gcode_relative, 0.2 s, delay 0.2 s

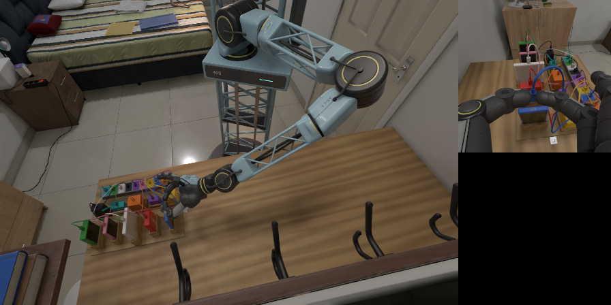R 676 -111 258, 35 -82 -46, -93 -37 -6, 4, tips 0 -17 159, 30 95 176, 0 11 161, -30 95 176. Camera 904 252 1016, -54 -21 -81, -31 95 -4

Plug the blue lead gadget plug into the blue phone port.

G91 G1 X0.9 Y-1.9 Z-12.9 A-0.8 B0.2 C0.1 S0.0
M100 (thumb) 0.0 -1.0 0.2
M100 (index) 0.0 -1.1 0.1
M100 (middle) 0.0 1.9 2.0
M100 (ring) 0.0 -1.3 0.2
